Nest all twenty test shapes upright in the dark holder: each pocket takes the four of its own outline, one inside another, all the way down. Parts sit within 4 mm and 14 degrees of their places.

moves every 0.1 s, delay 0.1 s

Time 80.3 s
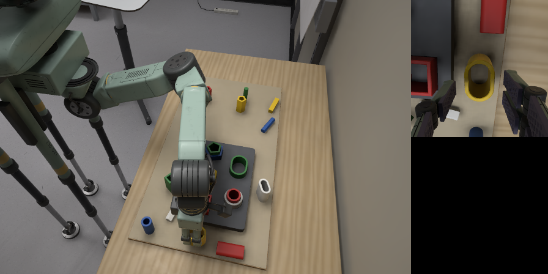C552 R493681321500600500485500401055e485633410

R500507500
R500513501499500500500
R500514501
R500512500
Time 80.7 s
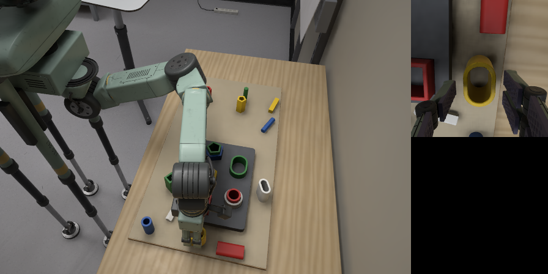C552 R493685322500600499485499401055e486634411

R500507500
hold
hold
R500500500
R500500500500501500476
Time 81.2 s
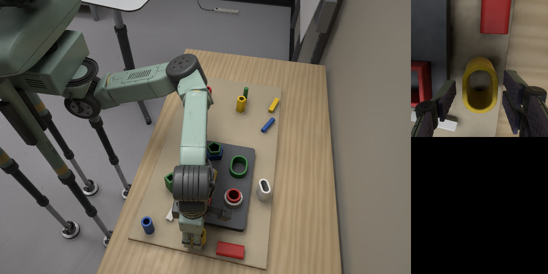C552 R493687322500600499485499401055e487635412

hold
R500500500
hold
hold
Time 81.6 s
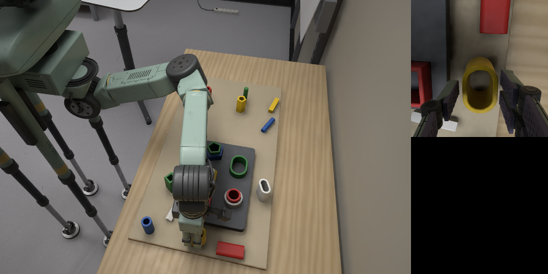C552 R493687321500600499484499401044e487635412

hold
hold
hold
hold
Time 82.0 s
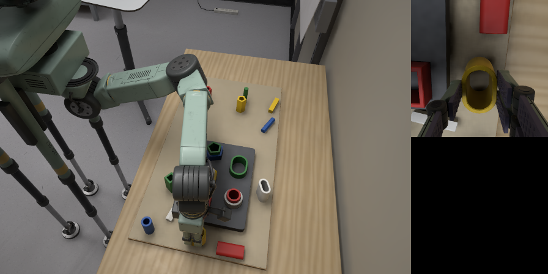C552 R493687321500600499484499401039e487635412

hold
R500492500
R500482501500499500500
R502471503500497500500
R505465507500495500500
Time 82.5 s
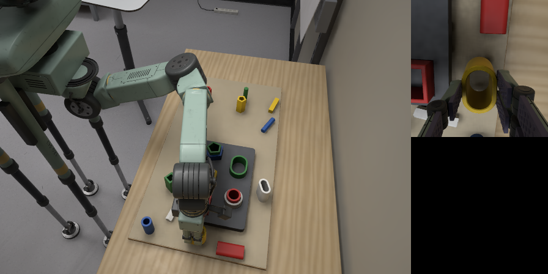C552 R493684322500600499485499401039e486634412

R509471514500488500500
R513481521501481500500
R515490526501478500500e500497520
R517495528500476500500e505507523
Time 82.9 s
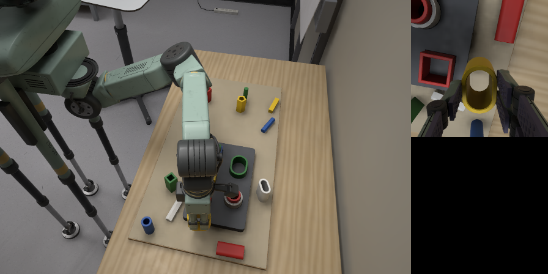C552 R497671329500600499507499400039e484628418

R518499528500475500500e504506524
R518500528501475501500
R516500528501475501500
R516500528500475500500
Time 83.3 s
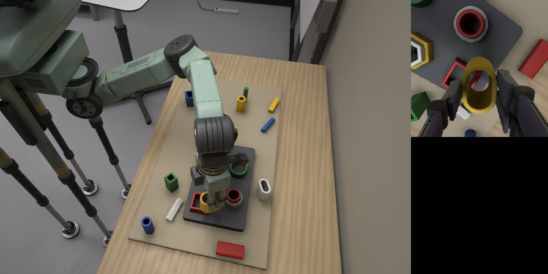C552 R504670340500600500539500408039e485629426

R518500529500475499500
R517500528501476500500e499504520
R517500528501475501500e502510519
R518500529500475500500e499506520
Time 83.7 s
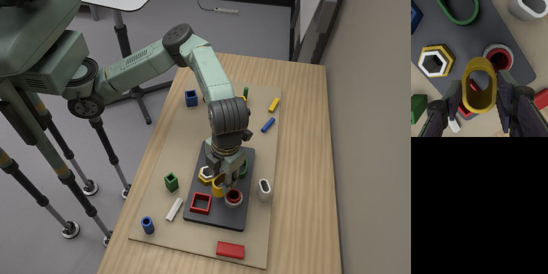C552 R512670352500600500570500429039e484628436

R517500528500476500500e496500519
R517500528501475500500
R517502528501478500500
R517505529500481500500
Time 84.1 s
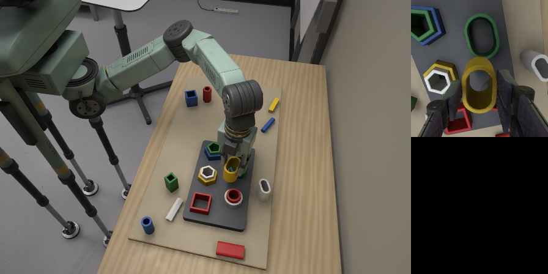C552 R520671364500600500592500460039e483629444

R513508523500488500500
R509509514500495500500
R504506506
R501502502
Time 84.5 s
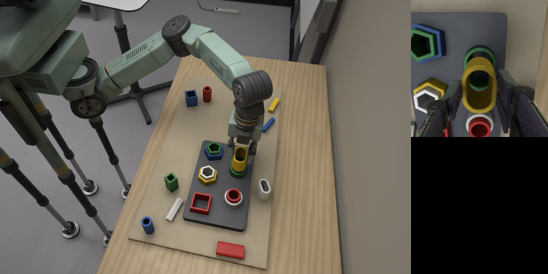C552 R526674374500600500598500479039e481630451

hold
hold
R499501500
R499503500
R499505500
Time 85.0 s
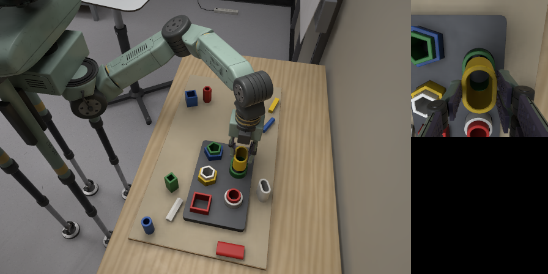C552 R526674374500600500598500479039e481630451

R499506500500501499500
R500505500
R500505500
R500506500
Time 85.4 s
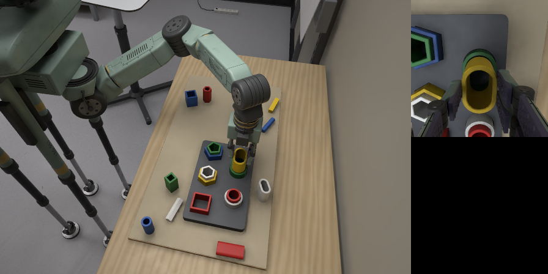C552 R525677374501600500598499478039e481631452

R500506501
R500505500
R500505500
R500506500
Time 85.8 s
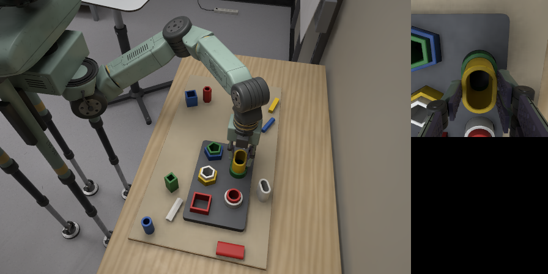C552 R525679374501600500598499478039e482632453

R500506500
R500505500
R500505500
R500506500
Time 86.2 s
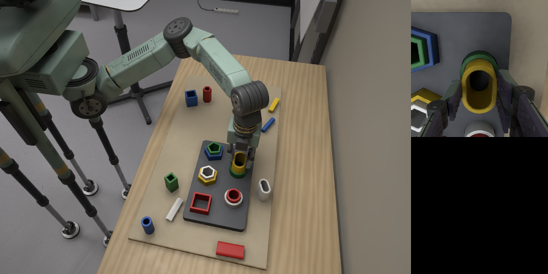C552 R525682374501600500598499478039e482633453

R500506500
R500505500
R500505500
R500505500
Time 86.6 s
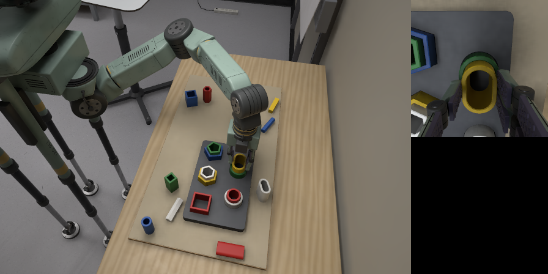C552 R525684374501600500598499478039e482634453

R500504500
hold
hold
R500500500500500500513
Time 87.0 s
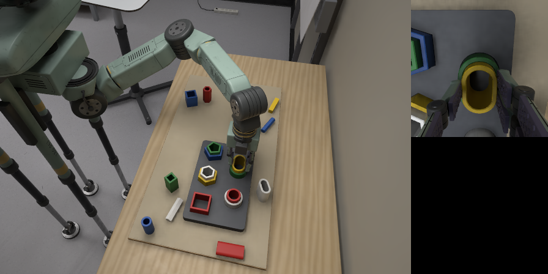C552 R525686374501600500598499478039e483634454

hold
hold
hold
hold
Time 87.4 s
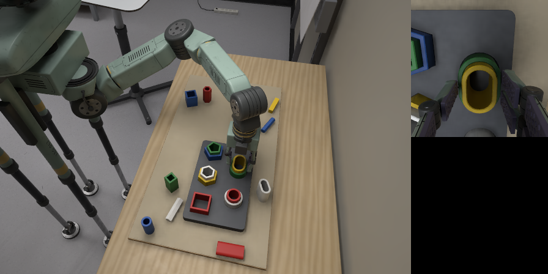C552 R525686374501600500598499478052e483634454

hold
R500492501
R499484503
R494481511500502500503
